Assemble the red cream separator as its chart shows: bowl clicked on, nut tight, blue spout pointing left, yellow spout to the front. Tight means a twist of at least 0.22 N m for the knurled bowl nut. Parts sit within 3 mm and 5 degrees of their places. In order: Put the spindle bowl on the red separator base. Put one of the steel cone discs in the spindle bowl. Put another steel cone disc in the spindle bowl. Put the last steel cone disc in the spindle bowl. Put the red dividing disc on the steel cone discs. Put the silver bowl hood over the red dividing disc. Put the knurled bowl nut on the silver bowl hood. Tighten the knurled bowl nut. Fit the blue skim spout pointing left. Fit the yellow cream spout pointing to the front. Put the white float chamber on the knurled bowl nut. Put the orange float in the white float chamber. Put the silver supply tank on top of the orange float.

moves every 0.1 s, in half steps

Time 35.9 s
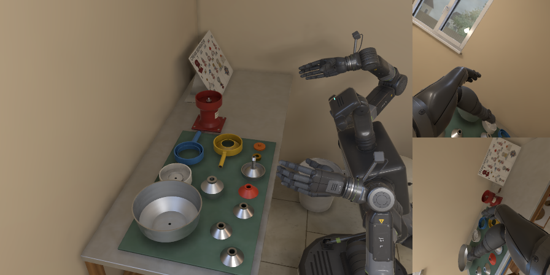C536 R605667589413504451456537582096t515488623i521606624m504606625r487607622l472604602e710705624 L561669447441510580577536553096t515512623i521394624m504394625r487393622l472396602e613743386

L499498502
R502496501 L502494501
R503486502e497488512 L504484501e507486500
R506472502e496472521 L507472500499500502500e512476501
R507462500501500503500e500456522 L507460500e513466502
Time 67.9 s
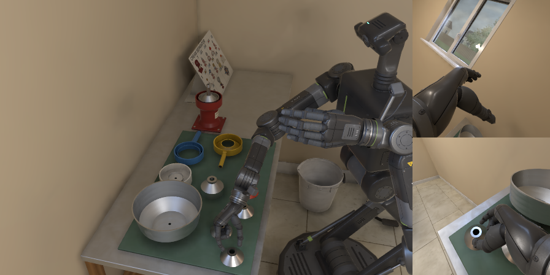C536 R516754446516579440404500474026t515518625i515575626m506543574r490541566l479539560e564709554 L553617430425510565564536568096t515512623i521394624m504394625r487393622l472396602e628691388

R504520491e503494481
R505512496
R503502499
hold
Rt500504500i500496500
Rt500507500i500494500
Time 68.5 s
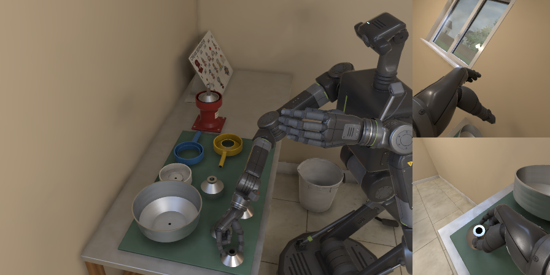C536 R517757445516579440403500474025t515519625i515574626m506543574r490541566l479539560e564709552 L553617430425510565564536568096t515512623i521394624m504394625r487393622l472396602e628691388

hold
Rt500505500i500494500
Rt499500500i500494500
Rt500503499i500495499m500500499r500500499
Rt500504499m500500497r500500497l500500498
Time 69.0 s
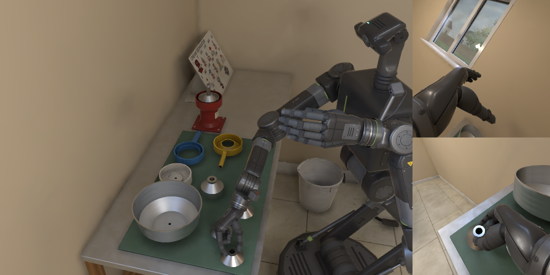C536 R517757445516579440403500474018t515523625i515568626m506543574r490541566l479539560e564709552 L553617430425510565564536568096t515512623i521394624m504394625r487393622l472396602e628691388

Rt500508499i500495499
Rm500500497r500500497l500500497
Ri500495499m500500497r500500497
Rl500501498
Ri500494498m500500498r500501498l500501498
Rt500508498i501493498m500500498r500501498
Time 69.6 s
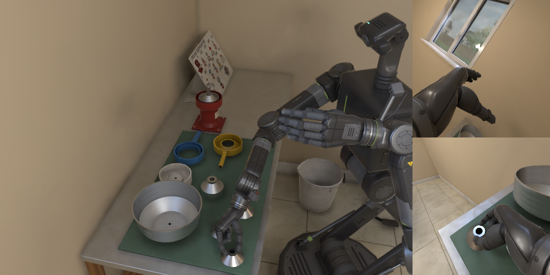C536 R517756445516579440404500474016t515525625i515567625m507544569r490541561l478540555e564709552 L553617430425510565564536568096t515512623i521394624m504394625r487393622l472396602e628691388

R501498503t500509498i501492498m500500497r500501498l500500498e497492498
R501496503r500501498e493486500
Rm500501498r500501498l500501498e492486497
R501490503t500506499i500494499
R503480507t501505499i500495499m500500501r499500500l501500500
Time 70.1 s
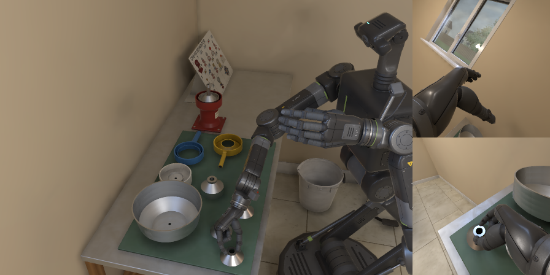C536 R517756445516579440403500474015t515526624i515567625m507544566r490542558l478541553e563706553 L553617430425510565564536568096t515512623i521394624m504394625r487393622l472396602e628691388

R502466516r500499501l501499501
R502458530r500499502
R500452548m500500501l500500501
R499448564e476478568
R497442580e476472583
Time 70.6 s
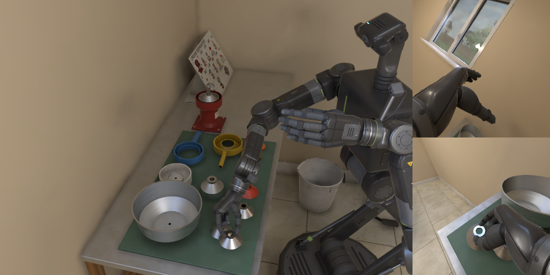C536 R516745456516579440403500474015t515526624i515567625m507544567r490541560l478541554e558703564 L553617430425510565564536568096t515512623i521394624m504394625r487393622l472396602e628691388

R499442593e483476594
R498442602t500506499i501494499e492484598
R499446603500500500500t500507499i501493499e498482597
R498446604500502500500m500500499r500501499
R497446606t500508498i501491498r500501498l500500499
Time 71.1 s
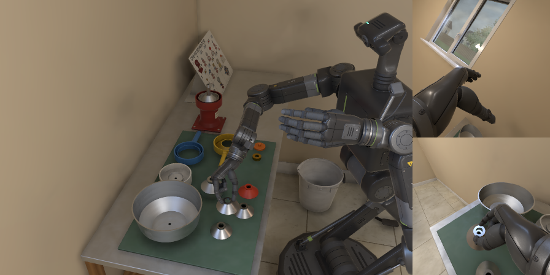C536 R515731481515579440403499476015t515526625i515567626m507544567r490542560l478541554e557698590 L553617430425510565564536568096t515512623i521394624m504394625r487393622l472396602e628691388

R496446608501504498500t501508498m500501498l500500498
R496450608501504498500e520466593
R497452606500504500500r500500499e525464589
R496452608500504500500e532466589
R496452610500506500500e537466585
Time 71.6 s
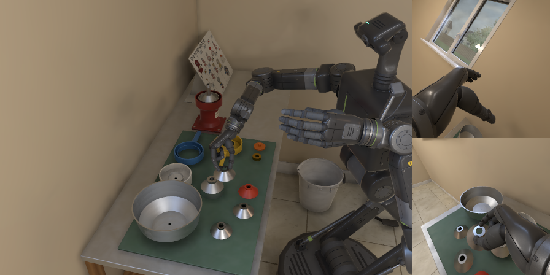C536 R514718509512579440402500480015t515526624i515567626m507545565r490542558l478541552e563690614 L553617430425510565564536568096t515512623i521394624m504394625r487393622l472396602e628691388

R496452608500506500500
R496454608498506499500
R495454609498506499500
R494456611500506500500
R493458608501506498500t501507498i501493498
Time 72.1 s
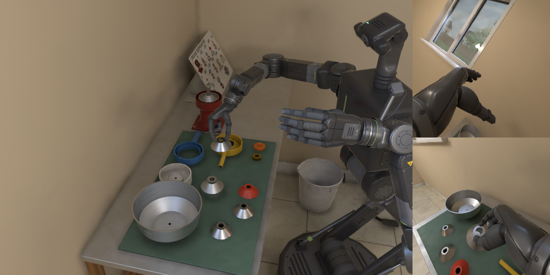C536 R512707537508579439401499486015t515526624i515567626m507545565r490542558l478541552e576683633 L553616431425510565564536568096t515512623i521394624m504394625r487393622l472396602e628691388

R493460608501506498500t501506499
R493458608500506500500t501505499i501495499m500500501r500500501l501500501e558472550
R495460609500508500500m500499502r500500502e558472546
R494462611500508500500t500506499l501500502
R492466610500506500500 L502498501
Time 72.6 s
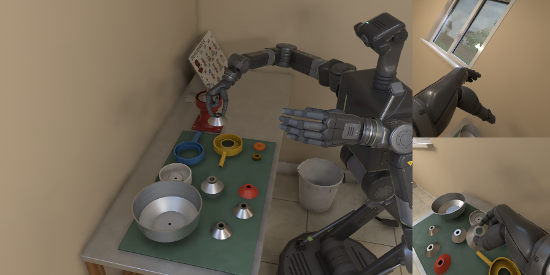C536 R510697565504579438400500493015t515526624i515567626m507544567r490542560l479541554e591677646 L553616431425510565564537568096t515512623i521394624m504394625r487393622l472396602e628691388

R492466610500506500500
R492468610500508500500
R491470612501508498500
R490474613501506498500
R490478613500506500500
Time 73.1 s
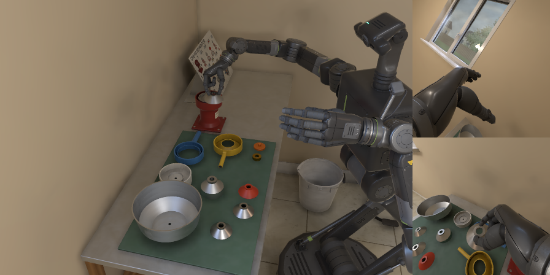C536 R508690594501579438400500499015t515526624i515567626m507544567r490542560l479541554e602674652 L553616431425510565564537568096t515512623i521394624m504394625r487393622l472396602e628691388

R490482613500506500500
R491486612500506500500
R490492613500506500500
R490498613500506500500
R490508613500506500500
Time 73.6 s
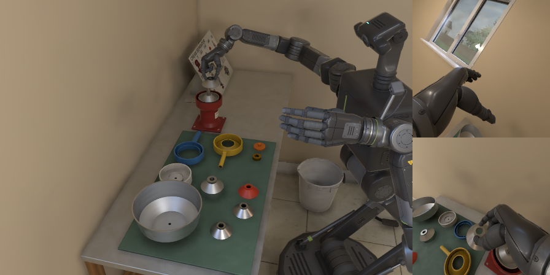C536 R505688624497578438400500504015t515526624i515567626m507544567r490542560l479541554e605673653 L553616431425510565564537568096t515512623i521394624m504394625r487393622l472396602e628691388

R491518612502506501500e496496499
R491532600503506499500
R491540585
R493548565500504500500
R497548544t502506499i501493499
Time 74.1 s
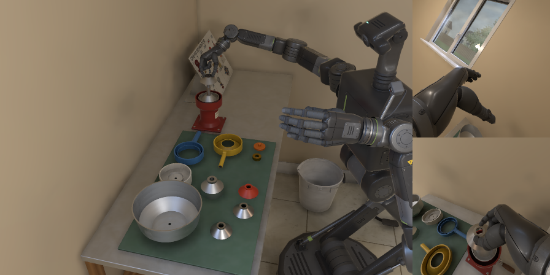C536 R503698646495578438400500508015t515526624i515567626m507544567r490542560l479541554e602674652 L553616431425510565564537568096t515512623i521394624m504394625r487393622l472396602e628691388

R499544523t502507498i501493498
R501534510t501506499m500500499r500500499l500500499
R501520503t500505499i500495499m500501500
Rr500499500l500499500
Rm500500501l500500501
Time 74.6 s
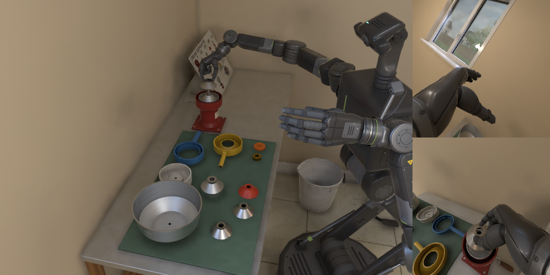C536 R503704649495578438400500508015t515526624i515567626m507544567r490541559l479540554e602676652 L553616431425510565564537568096t515512623i521394624m504394625r487393622l472396602e628691388

hold
hold
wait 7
R499498494
hold
hold
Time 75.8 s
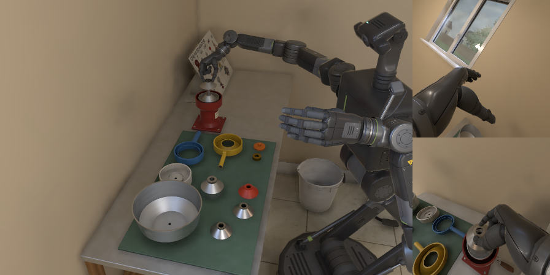C536 R503704648495579438400500508015t515526624i515567626m507544567r490541560l478540555e602676652 L553616431425510565564537568096t515512623i521394624m504394625r487393622l472396602e628691388

hold
R499500497
R499504497
R499506494
R499508494
R498508496
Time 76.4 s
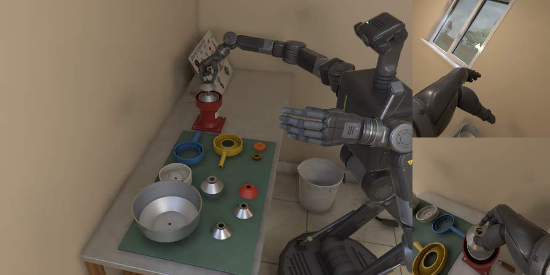C536 R502706648495579438400500508015t515526624i515567626m507544567r490541560l478540555e602676652 L553616431425510565564537568096t515512623i521394624m504394625r487393622l472396602e628691388

R499508497
R501508498
R501508498
R501508498
R501508498
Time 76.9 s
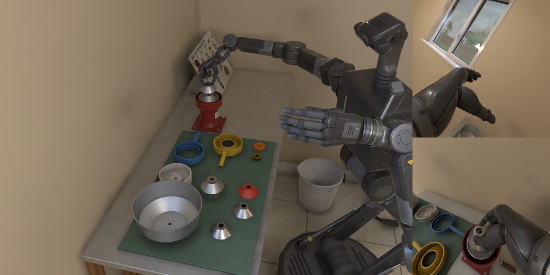C536 R503709647495579438400500508015t515526624i515567626m507544567r490541560l478540555e602677652 L553616431425510565564537568096t515512623i521394624m504394625r487393622l472396602e628691388

R500506500
R498504499
hold
hold
R499512497
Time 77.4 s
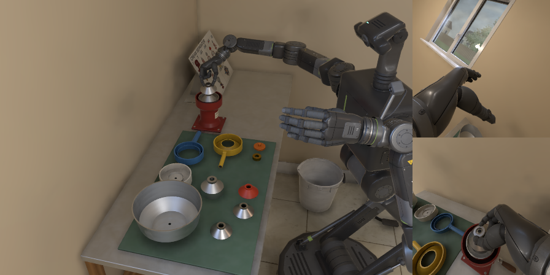C536 R503710648495579438400500508015t515525624i515567626m507544567r490541560l478540555e602677652 L554616431425510565564537568096t515512623i521394624m504394625r487393622l472396602e628691388

R499526497
R499538497
R499540497
R499536497
R499528497
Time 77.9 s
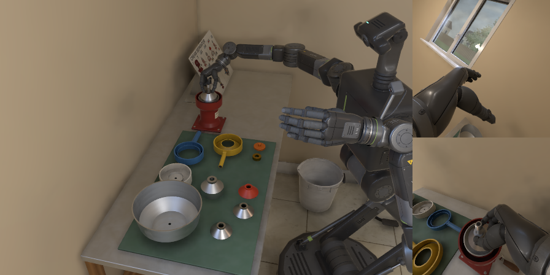C536 R503720648495579438400500508015t515525624i515567626m507544567r490541560l478540555e602679651 L553616431425510565564537568096t515512623i521394624m504394625r487393622l472396602e628691388

R499520497
R499514497
hold
R499502497
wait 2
R498498499t501507499i501494499
hold
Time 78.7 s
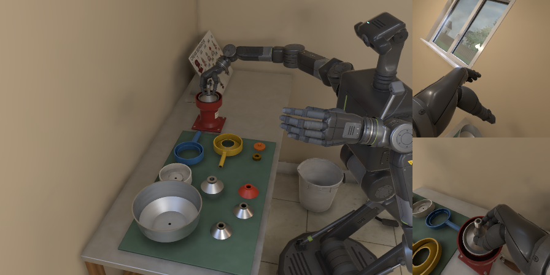C536 R503722648495579438400500508015t515525624i515567626m507544567r490541560l478540555e602680651 L554616431425510565564537568096t515512623i521394624m504394625r487393622l472396602e628691388

hold
Rt501507499i500495499
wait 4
Rt501505499i501497499
Rt500501500i500499500
Rt500499500i500501500
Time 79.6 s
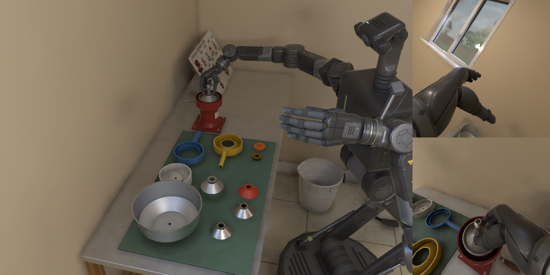C536 R502722648495579438400500508016t515525625i515566626m507544567r490541560l478540555e602680651 L554616431425510565564537568096t515512623i521394624m504394625r487393622l472396602e628691388

Rt500498500i500501500
Rt500498500i500502500
Rt500498500i500503500
Rt500494500i500507500m500500501r500500501l500500501
Rt500493500i500507500m500500502r500499503l500499502
Rt500496500m500500505r500499505l501498503
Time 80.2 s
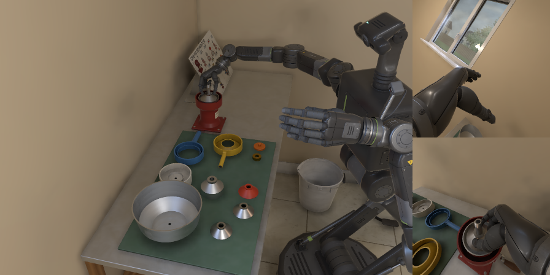C536 R502722648495579438400500508027t515517625i515574626m507544569r490540562l478540556e602680651 L553616431425510565564537568096t515512623i521394624m504394625r487393622l472396602e628691388

Rt500499500m499500505l501499503
Rt500501500
Rm500500502r500500502l500500502
hold
Rm500500501
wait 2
R502482501
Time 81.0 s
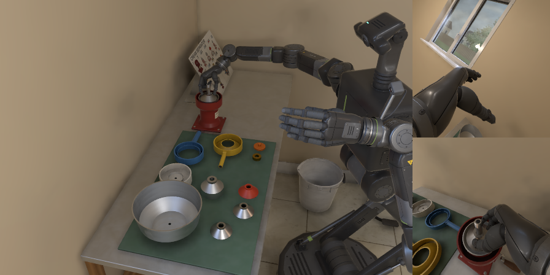C536 R502722648495579438400500508027t515518625i515576626m506544574r490540566l479539559e602680651 L553616431425510565564537568096t515512623i521394624m504394625r487393622l472396602e628691388

R503466499
R504446486500496500500
R505434467500492500500
R507432442498488499500
R510438420497486501500
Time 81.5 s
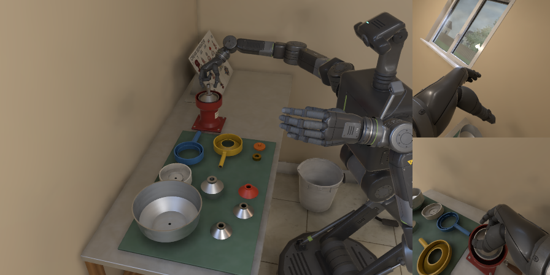C536 R504707640499578438400500502027t515518625i515576626m506544574r490540566l479539559e603677652 L553616431425510565564537568096t515512623i521394624m504394625r487393622l472396602e628691388

R512448402497482501500
R512458395497482501500
R511468392496480499500
R511474392496480499500
R511480390497478498500
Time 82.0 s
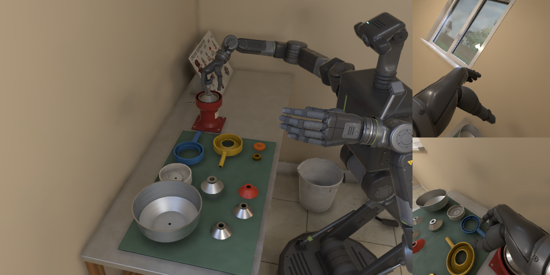C536 R507699613509577436401500485027t515518625i515576626m506544574r490540566l479539559e603676652 L553616431425510565564537568096t515512623i521394624m504394625r487393622l472396602e628691388

R509484388497478498500e472502488
R509490386496476499500e467502485
R507492387496476499500
R510498387496476499500
R509500388496476499500
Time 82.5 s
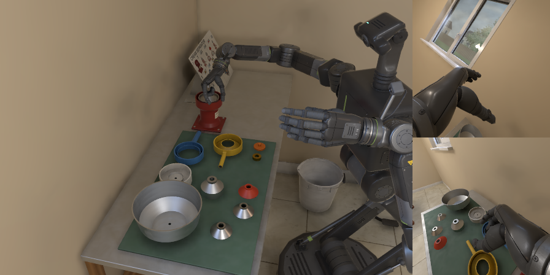C536 R510697584524574438406500465027t515518625i515576626m506544574r490540566l479539559e594678648 L553616431425510565564537568096t515512623i521394624m504394625r487393622l472396602e628691388

R509504388497476498500
R506508389498476499500
R507512387497476498500e446512459
R507514387496476499500
R508518390496478499500
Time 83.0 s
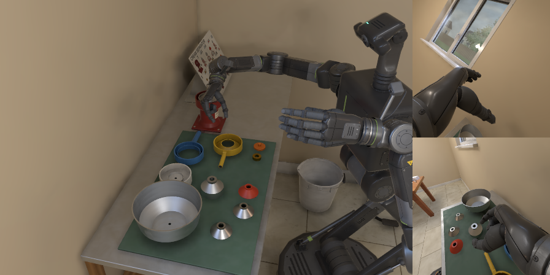C536 R512700555538572442416500445027t515518625i515576626m506544574r490540566l479539559e580682638 L553616431425510565564536568096t515512623i521394624m504394625r487393622l472396602e628691388

R507526392497478498500
R509532393497478498500
R507536395498478499500
R508544397498478499500e454520431
R508550402497480498500
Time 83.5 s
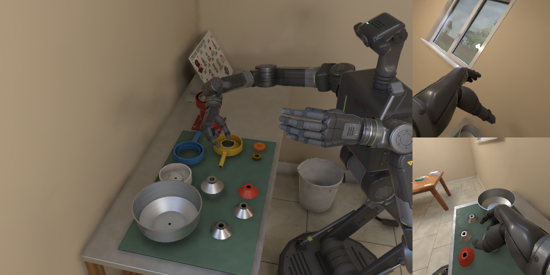C536 R514710527551570450429501429027t515518625i515576626m506544574r490540566l479539559e567688621 L553616431425510565564536568096t515512623i521394624m504394625r487393622l472396602e628691388

R509558407497482498500
R509566415498482499500
R512576424498484499500
R515584433498486499500
R519592446498488499500
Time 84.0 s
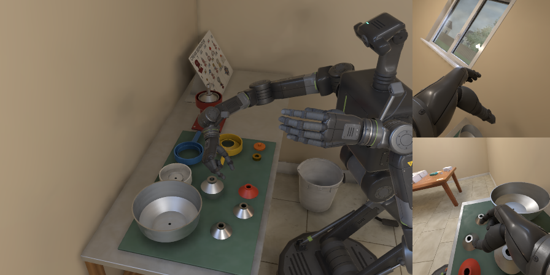C536 R517729507559568457441501419027t515518625i515576626m506544574r490540566l479539559e560698602 L553617430425510565564536568096t515512623i521394624m504394625r487393622l472396602e628691388

R523590455500492500500e503540456
R527582467e508536474
R527570477499500502500e511534483
R523554484e511528491
R518536488
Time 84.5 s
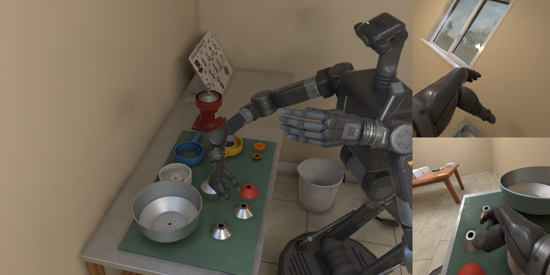C536 R523748499560568458443500418027t515518625i515576626m506544574r490540566l479539559e562708594 L553616430425510565564536568096t515512623i521394624m504394625r487393622l472396602e628691388

R511518495
R504504501
hold
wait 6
R502498504
R501498506
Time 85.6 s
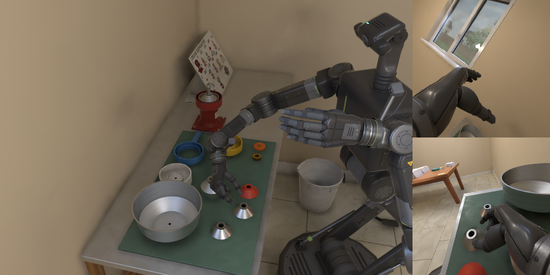C536 R524750499560568458443500418027t515518625i515576626m506544574r490540566l479539559e562709594 L553616430425510565564536568096t515512623i521394624m504394625r487393622l472396602e628691388

hold
hold
hold
R516504494
R528514487
R532522485
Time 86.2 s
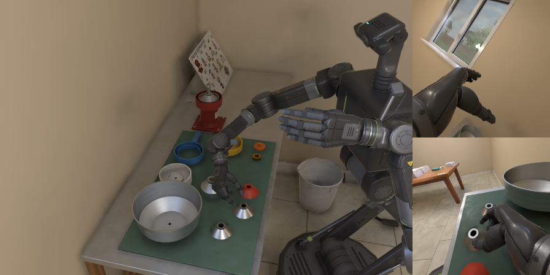C536 R527751498560568458443500418027t515518625i515576626m506544574r490540566l479539559e563710595 L553616430425510565564536568096t515512623i521394624m504394625r487393622l472396602e628691388

R525524488
R518522491
R514520493
R508512498
hold
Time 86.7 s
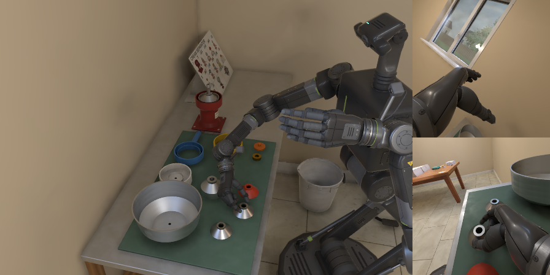C536 R531757495560568458443500418027t515518625i515576626m506544574r490540566l479539559e565714594 L553617430425510565564536568096t515512623i521394624m504394625r487393622l472396602e628691388

hold
Rt500504500i500496500
R502498501t500506500i500493500
Rt500506500
Rt500506500i500493500
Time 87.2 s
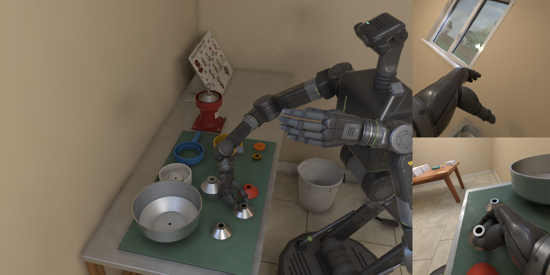C536 R531757495560568458443500418019t515523625i515570626m506544574r490540566l479539559e565714594 L553616430425510565564536568096t515512623i521394624m504394625r487393622l472396602e628691388

Rt500501499i500497499
Rt500505498i500493498m500500499r500500499l500500499
Rt500504499i500494499m500500497r500500497l500501498
Rt500505499i500495499l501500497
Rm500500497r500500497
Rt500505499m500500497r500501498l500501498
Ri501495499m500500497r500501498l500501498
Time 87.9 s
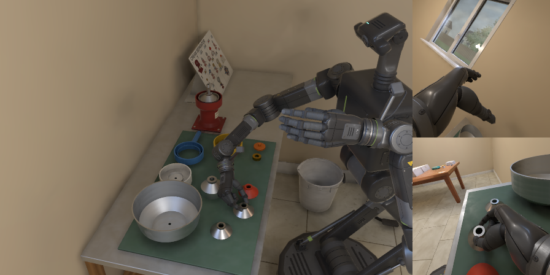C536 R531757495560568458443500418017t516524624i515568625m506544570r491540562l479539556e565714594 L553616430425510565564536568096t515512623i521394624m504394625r487393622l472396602e628691388

Rt500506499m500500497r499501498
Ri501493499m500500497r499501498l500501498
R501498503t499507499r500501497
R502496501m500501498l500501498
R502496501r500501498
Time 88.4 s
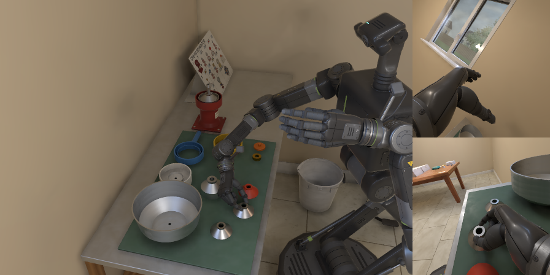C536 R531757495560568458443500418015t515525624i516567626m506544566r490542559l478541553e565713594 L553616430425510565564536568096t515512623i521394624m504394625r487393622l472396602e628691388

R501490503
R500480507t500504500i500496499
R497468515t501503500i500497499m500499501r500500501l500499501
R495456526m500499502
R492446541t501503499r500499502
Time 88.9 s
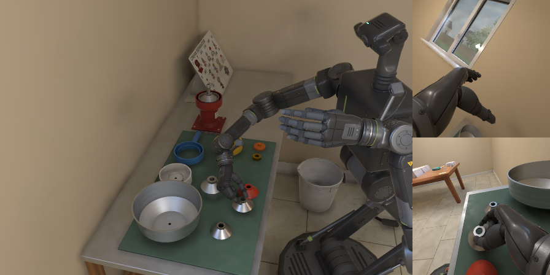C536 R530750499560569458443500418016t515525625i515567625m506544567r490542559l478540554e564711597 L553616430425510565564536568096t515512623i521394624m504394625r487393622l472396602e628691388

R489440557l501500501e498466547
R486436572e502462554
R481432583t500504499i500495499m500500501e507464558
R480432592498504499500e514466562
R478432595498512499500
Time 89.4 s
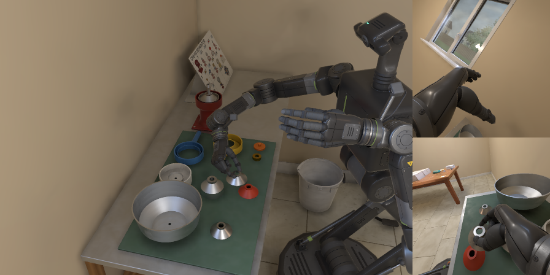C536 R525734518559568456441500420015t515525624i515567625m506543568r490541560l479540554e566702612 L553616430425510565564536568096t515512623i521394624m504394625r487393622l472396602e628691388

R478434598500516500500
R477436600500520500500
R477440600501520498500
R476442602501522498500e537462560
R476442602500524500500e540460560
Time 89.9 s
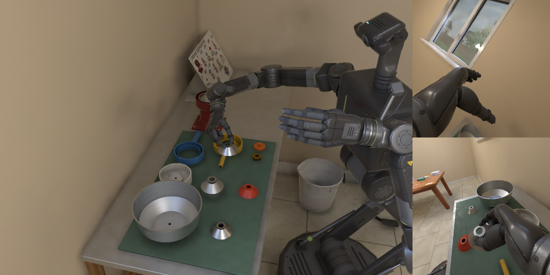C536 R518718544549569447426500432015t515525624i515567625m506543568r490541560l479540554e575693629 L553616431425510565564536568096t515512623i521394624m504394625r487393622l472396602e628691388

R479444601500524500500
R478448603498526499500
R476448604498526499500
R478452605500526500500
R478452605500526500500
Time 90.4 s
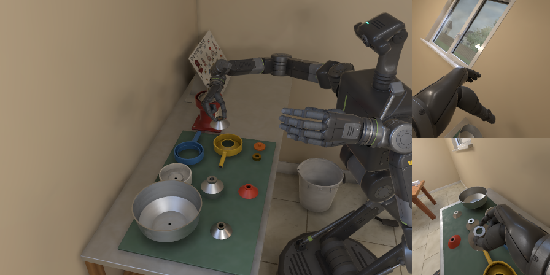C536 R512705570536568436413500451015t515525624i515567625m506543568r490541560l479540554e586686641 L553616431425510565564536568096t515512623i521394624m504394625r487393622l472396602e628691388

R480454607500528500500
R480458607500528500500e539472528
R481462608500528500500e532472524
R483466609500526500500e530476520
R485468610500526500500
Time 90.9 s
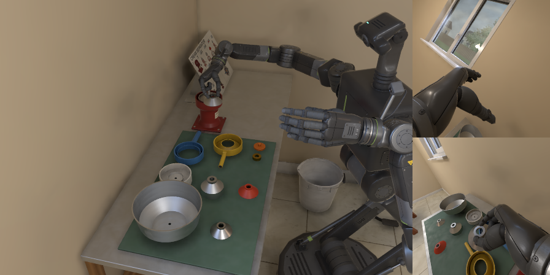C536 R506695598519568429403500474015t515525624i515567625m506543568r490541560l479540554e595679648 L553616431425510565564537568096t515512623i521394624m504394625r487393622l472396602e628691388

R486472611500526500500
R488480612501526498500
R490486613503524499500
R494494611502522501500
R497502613500522500500
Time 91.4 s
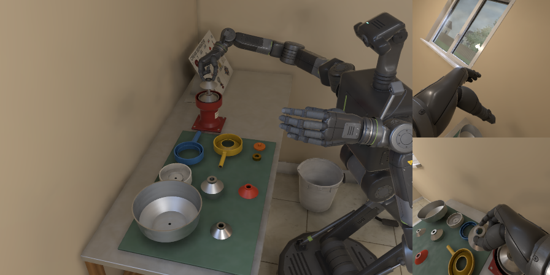C536 R503691628503568427400500496015t515525624i515567625m506543568r490541560l479540554e600677651 L553616431425510565564537568096t515512623i521394624m504394625r487393622l472396602e628691388

R500516605500520500500
R503528593500518500500
R505538573502512501500
R503542550502508501500
R501542527
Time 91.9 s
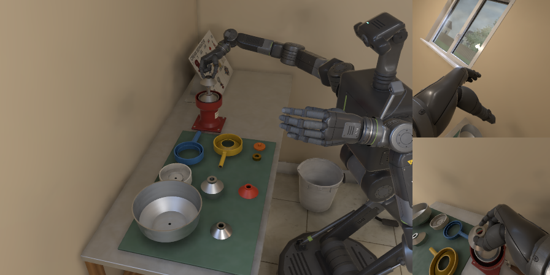C536 R503700648494568427400500508015t515525624i515567625m506543568r490541560l479540554e600678651 L553616431425510565564537568096t515512623i521394624m504394625r487393622l472396602e628691388

R502532511501502498500
R501520503
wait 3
R501498498
R501498498
hold
